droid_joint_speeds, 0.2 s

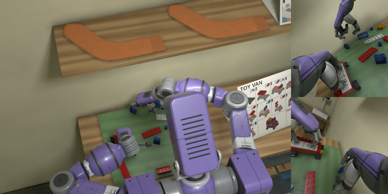R joints 120 23 -91 83 89 -51 -1, 587 42 893, 0 0 -100, 50 87 0, 25, tips 17 19 107, 17 75 107, 6 43 74, -10 40 66. L joints 95 59 -75 138 34 -85 78, 460 159 864, 9 0 -100, -100 -1 -9, 40, tips 14 -20 124, 23 -75 126, 6 -75 125, -10 -40 66. Torso joints 347. Base. Camera -371 313 2361, 57 -16 -81, -28 -96 0

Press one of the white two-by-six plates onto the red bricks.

[0.00, 0.00, 0.00, -0.01, 0.01, 0.00, -0.01, 0.74, 0.000, 0.000, 0.000, 0.000, 0.000, 0.000, 0.000, 0.000, 0.000, 0.000, 0.000, 0.000, -0.13, 0.12, 0.04, -0.03, -0.02, 0.29, 0.11, 0.57, 0.005, 0.002, 0.002, 0.000, 0.000, 0.000, 0.005, -0.001, 0.005, 0.000, 0.000, 0.000, -0.001, 0.000, 0.000, 0.00]
